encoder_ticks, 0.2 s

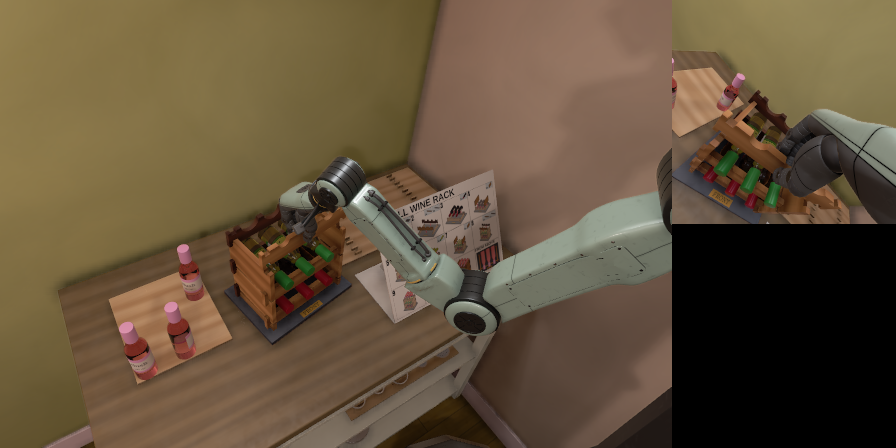R joints -50 24 105 -20 -97 13, 509 414 285, 4 -13 -99, 90 43 -2, 6, tips 19 44 148, 32 68 150, 9 69 150, -14 51 68. Torso joints 833. Base. Camera -182 585 1012, 68 -24 -70, -28 -96 6
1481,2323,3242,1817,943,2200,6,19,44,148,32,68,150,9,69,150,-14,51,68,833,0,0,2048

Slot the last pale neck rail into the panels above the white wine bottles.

1483,2314,3235,1821,959,2206,0,23,67,139,29,56,145,7,57,144,-14,51,68,833,0,0,2048
